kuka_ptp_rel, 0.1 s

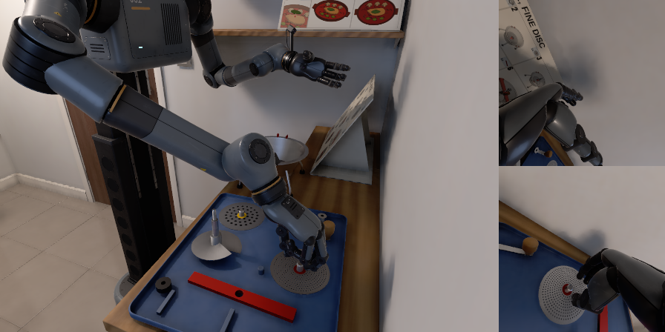R joints 56 51 -90 79 33 -35 77, 666 -223 53, -2 1 -100, 100 -1 -2, 28, tips 17 25 123, 26 70 124, 6 70 124, -13 40 67. L joints -13 32 -14 131 9 -25 135, 552 179 354, 58 -79 17, -77 -48 42, 96, tips 17 13 122, 29 -106 123, 6 -107 125, -18 -107 121. Torso joints 821. Base. Camera 810 -637 467, -47 76 -45, 85 52 -1

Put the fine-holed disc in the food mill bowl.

R: PTP_REL {A1 -0.73, A2 -1.08, A3 0.15, A4 -1.26, A5 -0.90, A6 0.37, A7 0.41}
R: GRIP(23.0)
R: SET_thumb({thumb_x 0.2, thumb_y 4.8, thumb_z -1.3})
R: SET_index({index_x 0.0, index_y -1.6, index_z -0.2})
R: SET_ring({ring_x 0.0, ring_y -1.0, ring_z -1.1})
L: PTP_REL {A1 -0.02, A2 -0.06, A3 -0.04, A4 0.06, A5 -0.09, A6 -0.05, A7 -0.01}
